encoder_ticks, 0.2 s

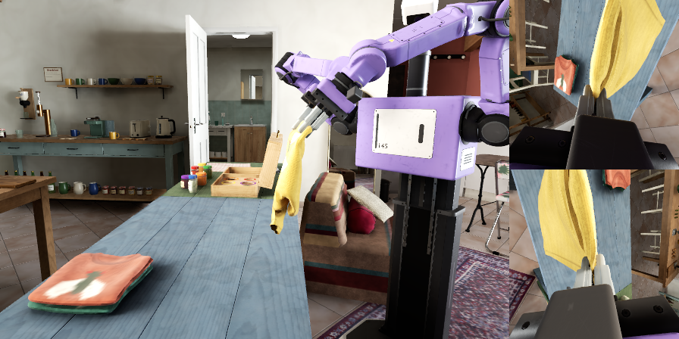R joints 141 35 69 122 -54 -111 63, 477 -140 1136, 57 -31 -76, 58 -50 64, 7. L joints 158 2 30 96 20 -34 -110, 565 -38 1139, 39 -51 -76, -57 51 -64, 7. Torso joints 733. Base. Camera 1198 511 1197, -64 -75 -19, -76 65 0
3649,2442,2831,3434,1439,790,2760,7,3848,2074,2393,3143,2280,1658,791,7,733,0,0,2048

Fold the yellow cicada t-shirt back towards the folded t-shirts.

3651,2430,2834,3429,1447,786,2766,6,3854,2084,2390,3152,2279,1657,788,5,733,6,0,2124
